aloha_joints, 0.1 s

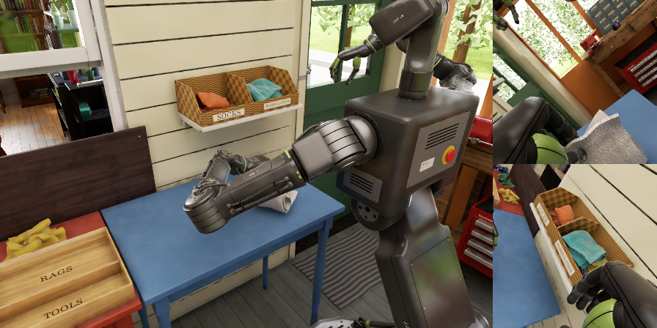R joints 89 69 -55 110 104 -73 0, 446 -236 1228, 13 16 -98, 69 70 21, 28, tips 15 25 124, 21 68 125, 4 68 125, -12 68 121, -27 70 109. L joints 40 54 -56 101 121 -52 -75, 411 115 927, 4 -44 -89, 0 90 -45, 0, tips 16 -42 123, 16 -58 126, 4 -55 126, -13 -49 122, -27 -50 109. Torso joints 471. Base. Camera -411 733 1536, 75 -48 -46, -54 -84 -2
[0.703, 0.942, -0.975, 1.759, 2.106, -0.904, -1.304, 0.00, 0.016, -0.042, 0.123, 0.016, -0.058, 0.126, 0.004, -0.055, 0.126, -0.013, -0.049, 0.122, -0.027, -0.050, 0.109, 1.558, 1.206, -0.957, 1.927, 1.817, -1.276, 0.001, 0.29, 0.015, 0.025, 0.124, 0.021, 0.068, 0.125, 0.004, 0.068, 0.125, -0.012, 0.068, 0.121, -0.027, 0.070, 0.109, 0.471, 0.000, 0.000, 0.000]

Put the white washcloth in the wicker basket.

[0.619, 0.958, -0.920, 1.703, 2.190, -0.929, -1.448, 0.00, 0.019, -0.070, 0.109, 0.020, -0.036, 0.117, 0.005, -0.045, 0.121, -0.012, -0.049, 0.121, -0.027, -0.050, 0.109, 1.558, 1.206, -0.958, 1.927, 1.817, -1.277, 0.001, 0.29, 0.015, 0.025, 0.124, 0.021, 0.068, 0.125, 0.004, 0.069, 0.125, -0.012, 0.068, 0.121, -0.027, 0.070, 0.109, 0.471, 0.000, 0.000, 0.000]
